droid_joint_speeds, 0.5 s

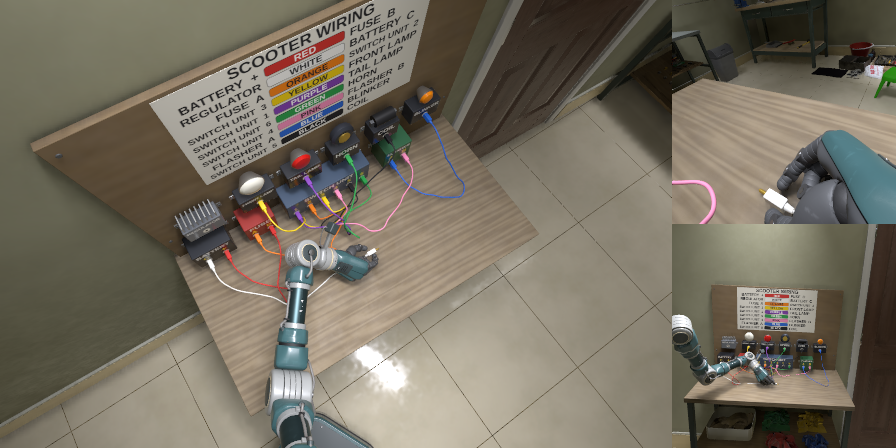R joints 27 16 65 67 -72 -86 145, 220 -691 20, -14 -70 -70, -98 22 -2, 9, tips 15 30 123, 16 65 125, 7 43 73, -10 40 65, -21 39 59. Torso joints 740. Base. Camera 142 -376 1127, 17 -29 -94, -87 -50 0

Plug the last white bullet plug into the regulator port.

[-0.01, 0.00, 0.00, -0.02, 0.00, 0.01, 0.02, 0.86, 0.000, -0.002, 0.002, -0.001, 0.003, 0.001, 0.000, 0.000, 0.002, 0.000, 0.000, 0.000, -0.001, 0.001, 0.002, 0.000, 0.000, 0.000, 0.000]
